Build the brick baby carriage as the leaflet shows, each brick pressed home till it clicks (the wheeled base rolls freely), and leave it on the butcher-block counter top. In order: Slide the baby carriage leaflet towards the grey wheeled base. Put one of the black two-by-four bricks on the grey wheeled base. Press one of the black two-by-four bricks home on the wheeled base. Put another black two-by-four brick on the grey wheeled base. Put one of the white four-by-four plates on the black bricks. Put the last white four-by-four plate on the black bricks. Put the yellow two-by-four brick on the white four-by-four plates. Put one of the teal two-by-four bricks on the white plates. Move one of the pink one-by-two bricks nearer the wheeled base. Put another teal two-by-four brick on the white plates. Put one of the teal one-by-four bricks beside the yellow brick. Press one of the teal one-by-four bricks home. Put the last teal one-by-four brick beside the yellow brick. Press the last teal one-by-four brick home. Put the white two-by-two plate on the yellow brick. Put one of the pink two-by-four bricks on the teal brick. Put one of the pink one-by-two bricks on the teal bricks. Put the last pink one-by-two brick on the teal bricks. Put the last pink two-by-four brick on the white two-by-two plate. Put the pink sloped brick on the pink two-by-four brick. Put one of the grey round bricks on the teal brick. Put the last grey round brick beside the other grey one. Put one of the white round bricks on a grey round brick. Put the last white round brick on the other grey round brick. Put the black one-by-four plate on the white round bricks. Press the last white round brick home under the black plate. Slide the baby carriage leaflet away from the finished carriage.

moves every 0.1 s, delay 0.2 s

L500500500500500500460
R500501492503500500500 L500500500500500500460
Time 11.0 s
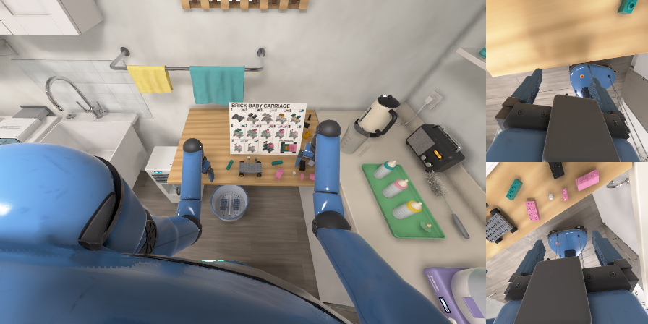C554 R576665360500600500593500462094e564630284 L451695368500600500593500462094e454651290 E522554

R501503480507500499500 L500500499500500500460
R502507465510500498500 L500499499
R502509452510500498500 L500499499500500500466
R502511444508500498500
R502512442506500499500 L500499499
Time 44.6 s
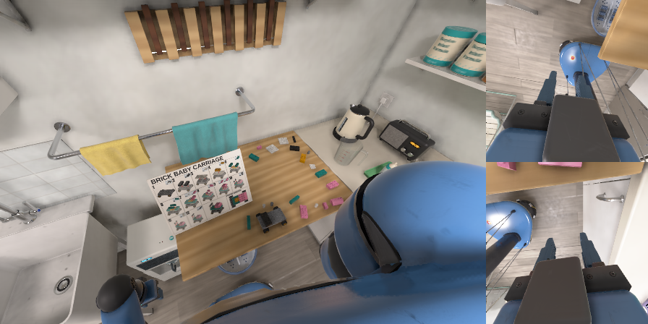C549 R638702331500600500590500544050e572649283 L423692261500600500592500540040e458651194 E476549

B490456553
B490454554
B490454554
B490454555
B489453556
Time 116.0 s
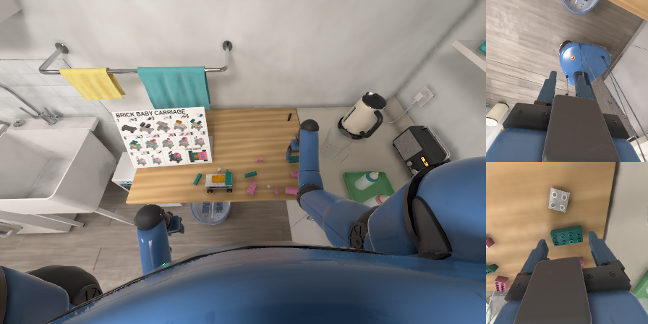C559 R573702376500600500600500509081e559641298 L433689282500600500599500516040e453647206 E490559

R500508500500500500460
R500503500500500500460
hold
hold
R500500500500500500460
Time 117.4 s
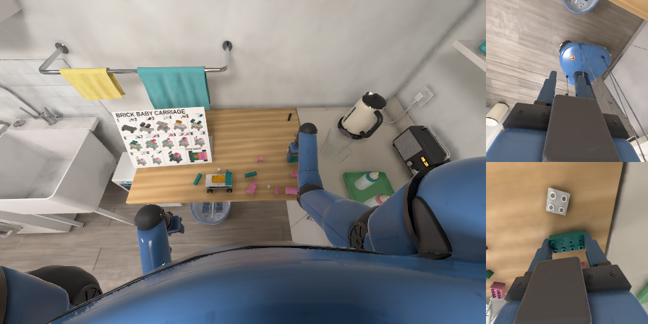C559 R573704376500600500600500509062e559641298 L433689282500600500599500516040e453647206 E490559

R458485486500484500500
R446486483499480501500
R441487480499478501500
R439487480500477500500
R439488480500476500500
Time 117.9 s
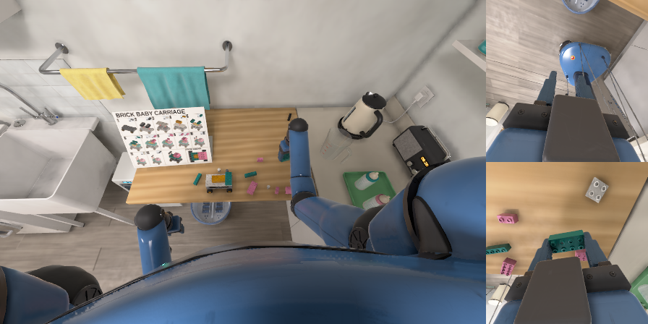C559 R555693371500600500595500531062e553645292 L433689282500600500599500516040e453647206 E490559

R439488480499476501500
R439489479499476501500
R439489480500477501500
R438490480500477501500
R437490480499476500500
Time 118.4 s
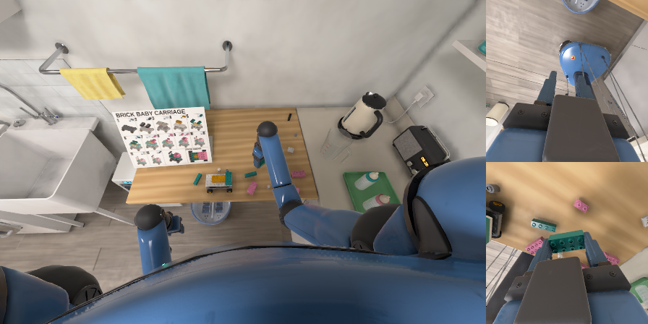C559 R522686360500600500572500570062e542647285 L433689282500600500599500516040e453647206 E490559

R437493480499476500500
R438495480500476501500
R438497480500476501500
R439498480500477501500
R446498482500480501500
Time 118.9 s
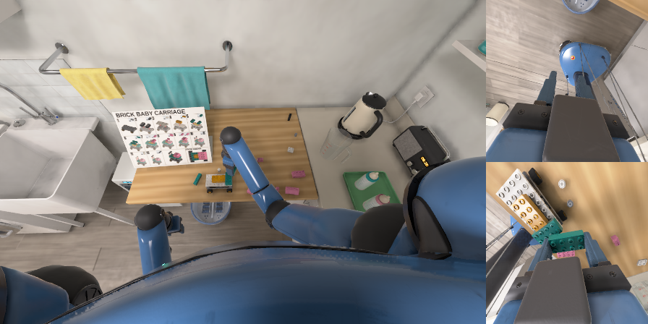C559 R484682348500600500529500596062e527644286 L433689282500600500599500516040e453647206 E490559

R456500485500483501500
R471506491500489501500
R485510496500495500500
R495508499500498500500
hold
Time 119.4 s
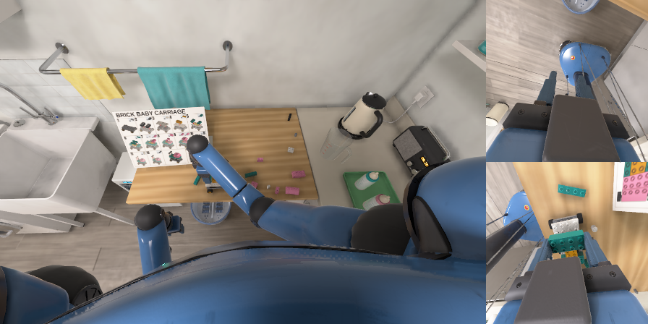C559 R461683341500600500500500600062e518640287 L433689282500600500599500516040e453647206 E490559

hold
hold
hold
hold
hold
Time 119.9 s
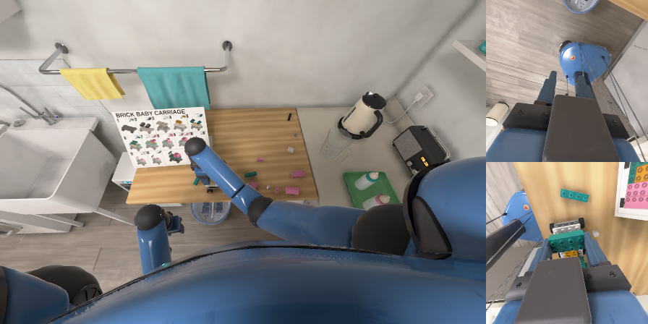C559 R460685341500600500498500600062e517640287 L433689282500600500599500516040e453647206 E490559

hold
hold
R500506500
R500512500
R501513500
R501511500
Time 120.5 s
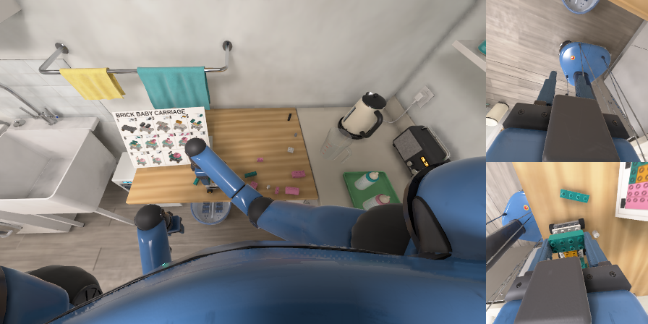C559 R460687341500600500498500600062e517640286 L433689282500600500599500516040e453647206 E490559

R502507500
R501503500
R500502500
hold
R500501500
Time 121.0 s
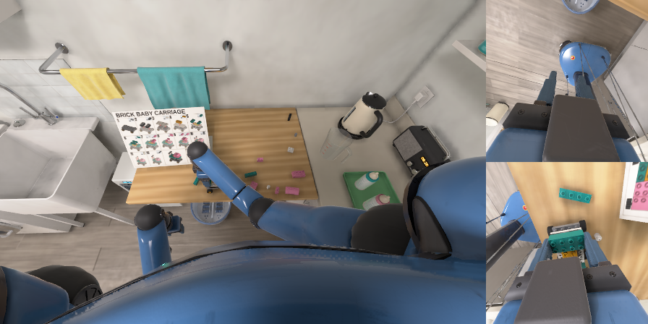C559 R460691341500600500498500600062e518640286 L433689282500600500599500516040e453647206 E490559

R500502500
R501505500
R501508500
R501511500
R501514500
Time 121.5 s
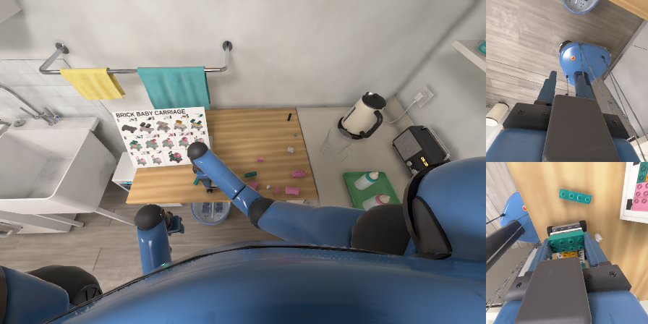C559 R460692341500600500498500600062e518640286 L433689282500600500599500516040e453647207 E490559

R502514500
hold
hold
R502506500
R502501499499500500514
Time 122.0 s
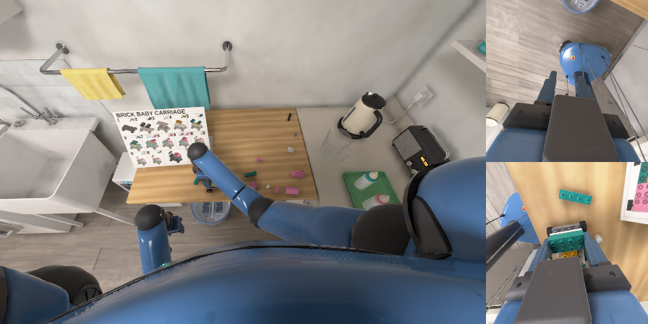C559 R460693342500600501498499600062e517640287 L433689282500600500599500516040e453647207 E490559

R501500499499500500513
hold
hold
hold
hold
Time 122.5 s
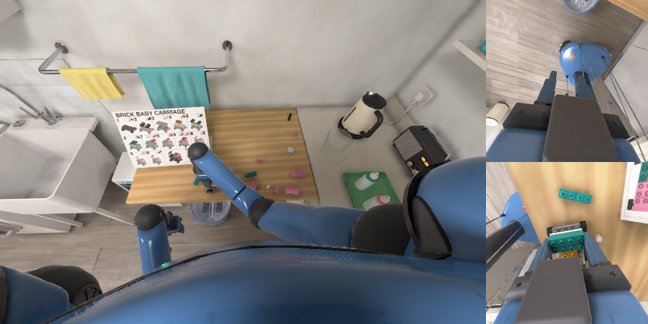C559 R460692341500600500498500600062e518640285 L433689282500600500599500516040e453647206 E490559

hold
R500499501
R500498501
R500490500
R501481500500500500460
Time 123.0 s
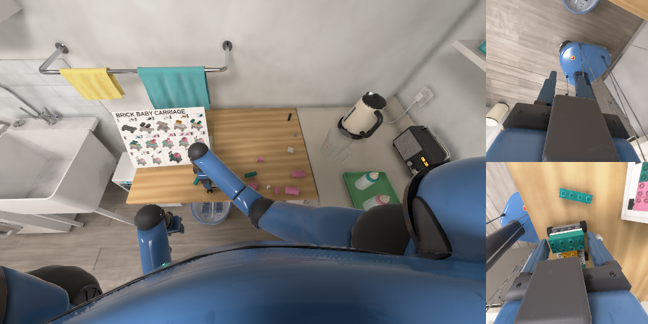C559 R460692341500600500498500600075e518640286 L433689282500600500599500516040e453647206 E490559

R507480501500499500460
R515484504500498500460
R530491508500498500500
R544496512500497499460
R553500514500495499468
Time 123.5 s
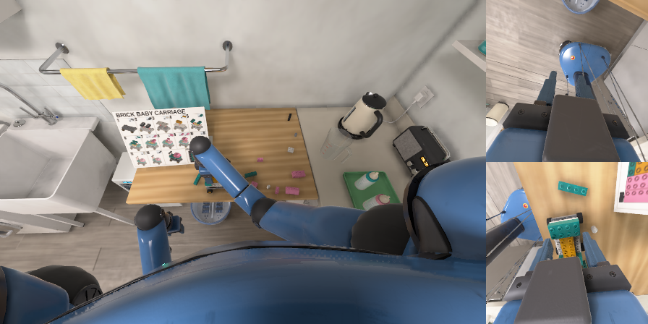C559 R465684342499600500496500600053e519641286 L433689282500600500599500516040e453647206 E490559

R557503515500495500500
R558508515500495500500
R556513514500495499500
R551516513500496499500
R543518512500496499500
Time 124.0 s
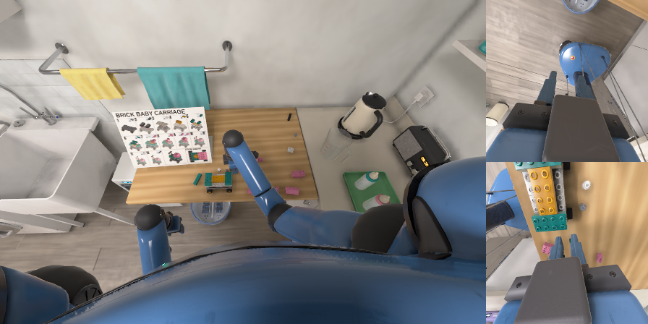C559 R495686350499600500487500599014e533646283 L433689282500600500599500516040e453647206 E490559

R528518508
R514517504501499500500
R506510501
hold
hold
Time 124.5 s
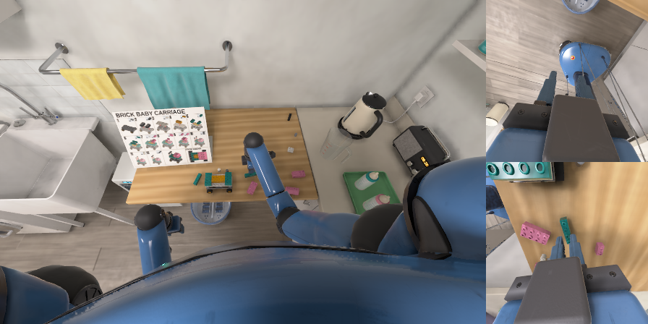C559 R512695354499600500483500598014e541648280 L433689282500600500599500516040e453647206 E490559

R499500500
hold
hold
R499510500500496500500
R499520499500492500500
R499518499
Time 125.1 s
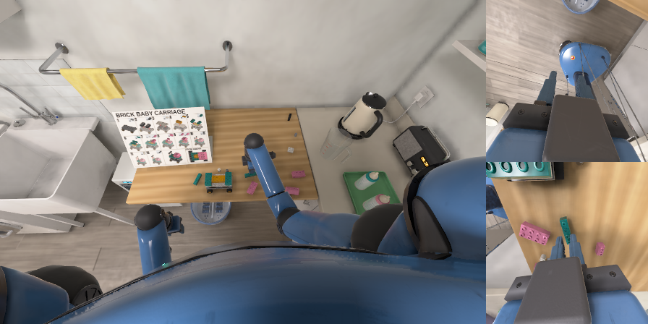C559 R512695354500600500483500598014e541649280 L433689282500600500599500516040e453647206 E490559

R499512500
R500507500500500500500
R500503500
R500501500
hold
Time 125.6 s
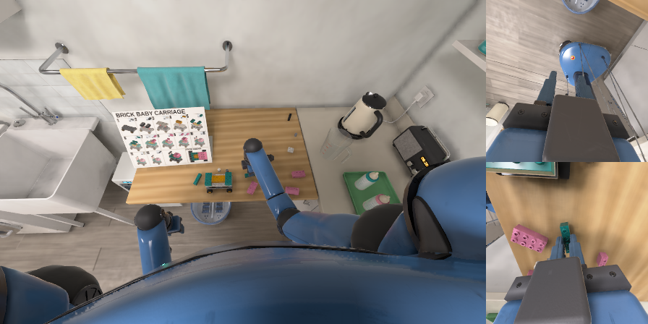C559 R512703354500600500476500597014e541649279 L433689282500600500599500516040e453647206 E490559

R500500500500500500486
hold
hold
hold
hold
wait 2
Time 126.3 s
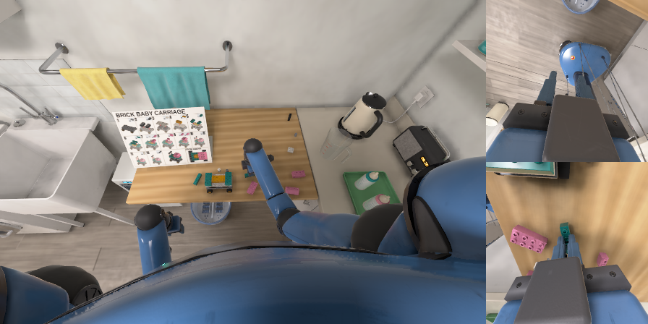C559 R512704354500600500476500597009e541649280 L433689282500600500599500516040e453647206 E490559

hold
R500486500
R498471499
R488464497500502500500
R476462496500504500500
R465463494500506500500
R457467493500507500500
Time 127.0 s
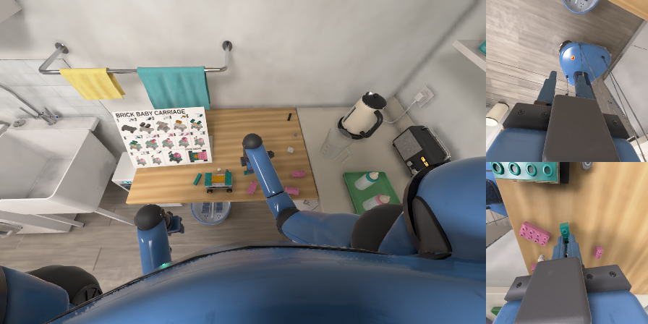C559 R509693353500600501477499597008e540648280 L433689282500600500599500516040e453647206 E490559

R450478492499508500500
R446489491499509500500
R451496491499508500500
R460500493500506501500
R474506496500504501500
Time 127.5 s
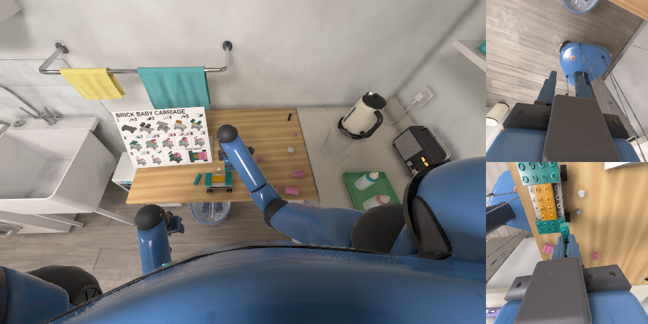C559 R485679350501600500491500600008e528644287 L433689282500600500599500516040e453647206 E490559

R487510498500503501500
R496508499
R500503500500500500500
hold
hold
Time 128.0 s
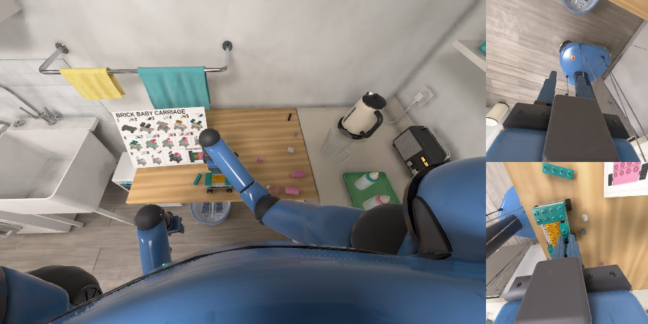C559 R472682348500600500498500600008e522641288 L433689282500600500599500516040e453647206 E490559

hold
hold
hold
hold
hold
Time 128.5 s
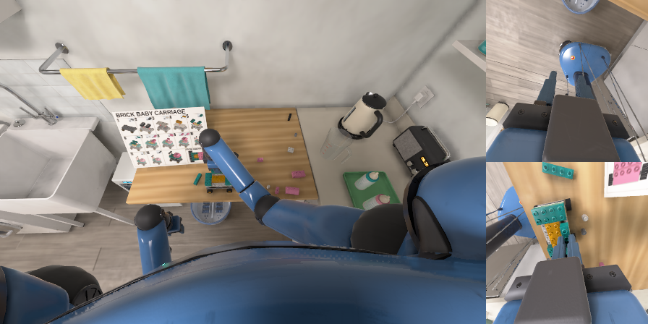C559 R472682348500600500498500600008e522641288 L433689282500600500599500516040e453647206 E490559

R500501499
R499503499
R499505499
R500505499
R500505499
R500505500
R500505500
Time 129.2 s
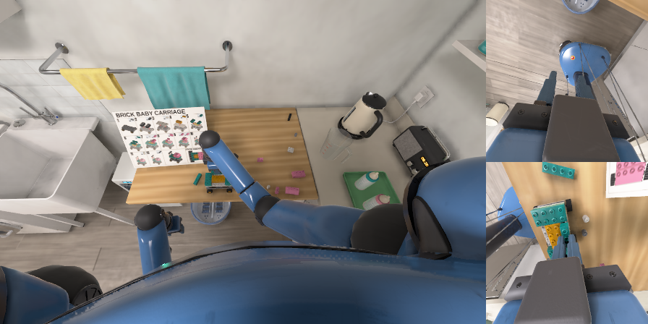C559 R472684347500600500498500600008e522641288 L433689282500600500599500516040e453647206 E490559

R500506499
R500506499
R500505499
R500503499
R500502499
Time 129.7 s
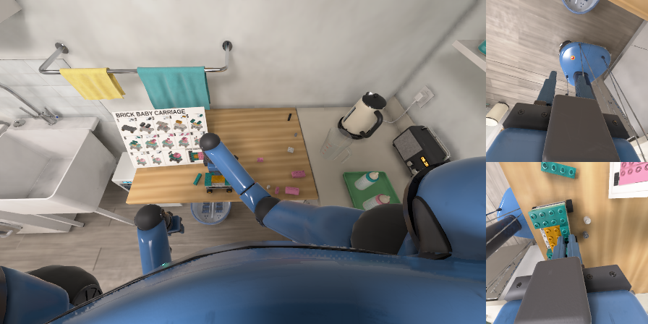C559 R472687347500600500498500600008e523642287 L433689282500600500599500516040e453647206 E490559

R500502500
R500502500
R500500500
hold
hold
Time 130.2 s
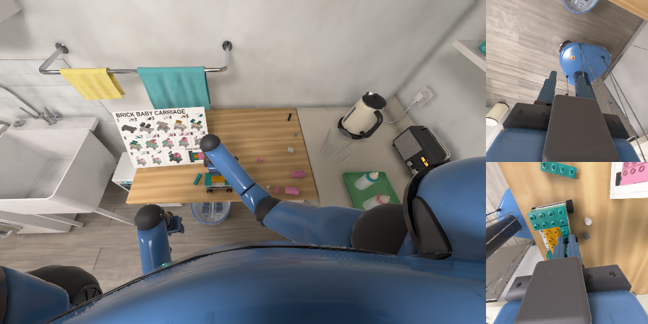C559 R472688347500600500498500600008e523642287 L433689282500600500599500516040e453647206 E490559

hold
hold
hold
hold
R501500500500500500515
R501500500500500500506
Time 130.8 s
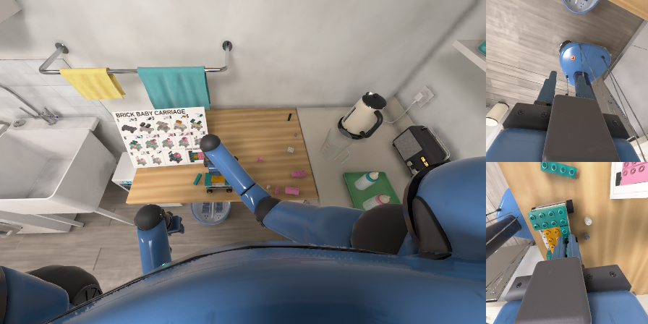C559 R472688347500600500498500600008e523642287 L433689282500600500599500516040e453647206 E490559

hold
hold
hold
hold
hold
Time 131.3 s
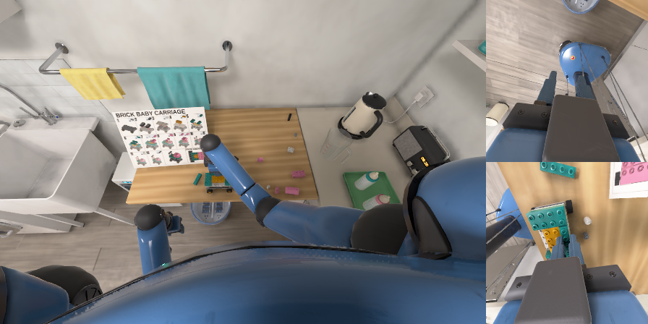C559 R472688347500600500498500600014e523642287 L433689282500600500599500516040e453647206 E490559

R500497500
R500494500
R499494505
R499497510
R500501509
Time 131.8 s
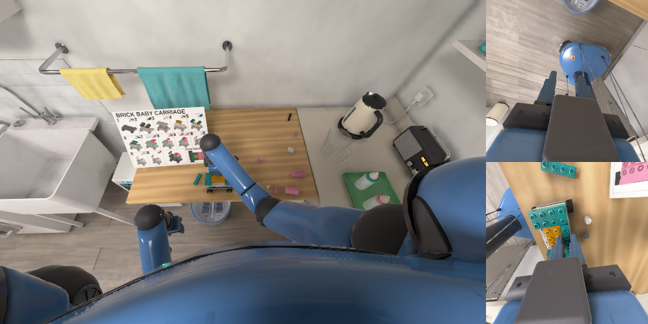C559 R472687347500600500498500600014e523641288 L433689282500600500599500516040e453647206 E490559

R500504504
R500505500
R500507499
R501509499
R501511500
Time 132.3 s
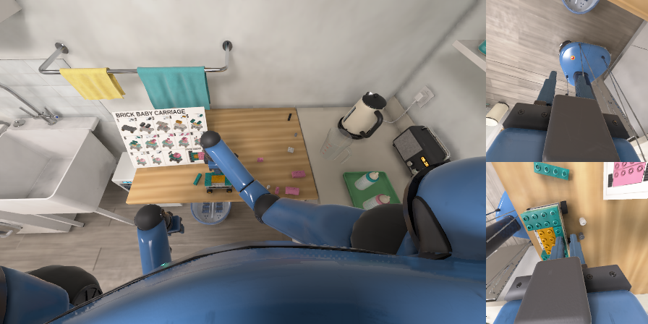C559 R472688350500600500498500600015e522640289 L433689282500600500599500516040e453647206 E490559

R501510500
R501510500
hold
hold
hold
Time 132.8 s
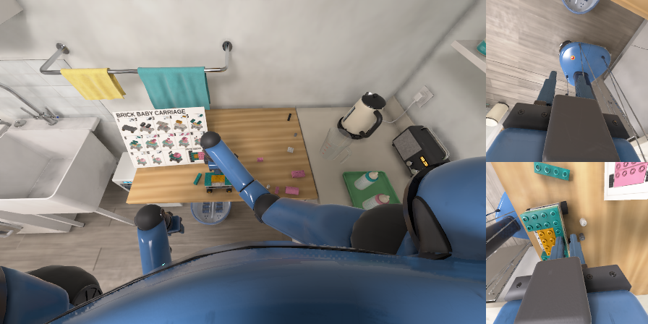C559 R471688351500600500498500600015e522640290 L433689282500600500599500516040e453647207 E490559

R502503500
R501495500500501500500
R497489500500505500500
R493487499501512500500
R489491498501521500500
